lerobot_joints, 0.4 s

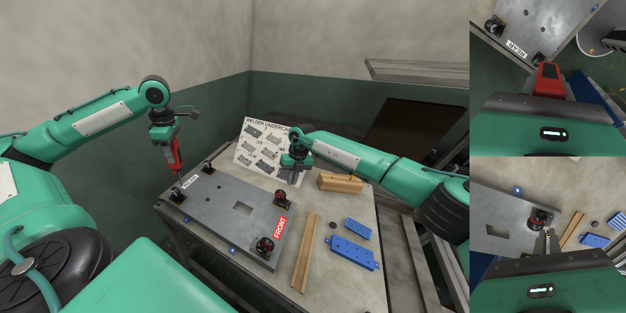R joints 91 -1 -96 61 -83 91 32, 641 73 168, -10 -6 -99, 49 -87 0, 8. L joints 90 87 -67 125 104 -110 -20, 385 440 327, 0 1 -100, -87 -50 -1, 42. Torso joints 614. Base. Camera 121 40 643, 69 41 -60, 51 -86 0
{"right_j1.pos": 90.8, "right_j2.pos": -0.8, "right_j3.pos": -95.7, "right_j4.pos": 60.6, "right_j5.pos": -82.8, "right_j6.pos": 91.4, "right_j7.pos": 31.8, "right_grip.pos": 7, "left_j1.pos": 90.5, "left_j2.pos": 87.2, "left_j3.pos": -66.6, "left_j4.pos": 124.5, "left_j5.pos": 103.6, "left_j6.pos": -109.8, "left_j7.pos": -20.5, "left_grip.pos": 38, "t1.pos": 614.1, "forward.pos": 0.0, "left.pos": 0.0, "turn_left.pos": 0.0}

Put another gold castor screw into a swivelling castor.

{"right_j1.pos": 86.2, "right_j2.pos": -9.7, "right_j3.pos": -97.9, "right_j4.pos": 48.3, "right_j5.pos": -85.1, "right_j6.pos": 88.4, "right_j7.pos": 28.1, "right_grip.pos": 0, "left_j1.pos": 90.6, "left_j2.pos": 86.9, "left_j3.pos": -66.5, "left_j4.pos": 124.6, "left_j5.pos": 103.7, "left_j6.pos": -110.0, "left_j7.pos": -20.2, "left_grip.pos": 29, "t1.pos": 614.2, "forward.pos": 0.0, "left.pos": -0.1, "turn_left.pos": 0.0}
